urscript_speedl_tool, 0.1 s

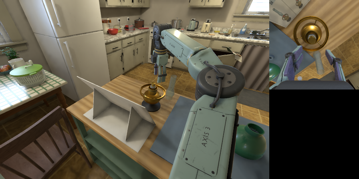R 143 336 612, 6 99 9, -24 -7 97, 72. Base. Head 29 35. Camera 1364, 0 58 81, 100 0 0

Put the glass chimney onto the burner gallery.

speedl(in_tool([-0.052, -0.008, -0.004, -0.05, -0.16, -1.90]), a=5)
rq_move(103)
set_base([0.000, 0.000, 0.00])
set_head([0.00, 0.00])
